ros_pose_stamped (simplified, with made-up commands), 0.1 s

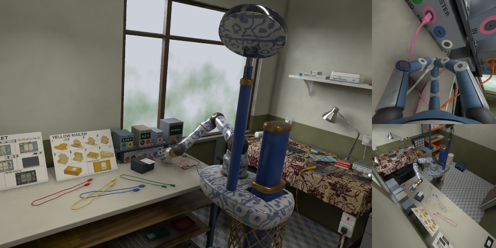R 680 49 48, 84 -16 -51, 9 -90 43, 8, tips 0 -15 146, 7 4 143, -10 8 145. Base. Camera -876 1146 818, 75 -61 -26, -61 -79 9
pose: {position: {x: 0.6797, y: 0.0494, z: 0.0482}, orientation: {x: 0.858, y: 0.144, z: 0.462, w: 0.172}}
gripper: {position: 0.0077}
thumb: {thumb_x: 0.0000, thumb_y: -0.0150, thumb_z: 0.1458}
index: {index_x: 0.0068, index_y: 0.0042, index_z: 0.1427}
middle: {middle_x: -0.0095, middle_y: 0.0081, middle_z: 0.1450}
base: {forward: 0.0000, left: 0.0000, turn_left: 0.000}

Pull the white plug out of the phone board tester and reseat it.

pose: {position: {x: 0.6891, y: 0.0429, z: 0.0467}, orientation: {x: 0.864, y: 0.155, z: 0.455, w: 0.149}}
gripper: {position: 0.0000}
thumb: {thumb_x: 0.0000, thumb_y: -0.0111, thumb_z: 0.1438}
index: {index_x: 0.0073, index_y: 0.0039, index_z: 0.1425}
middle: {middle_x: -0.0057, middle_y: 0.0034, middle_z: 0.1425}
base: {forward: 0.0000, left: -0.0001, turn_left: 0.000}
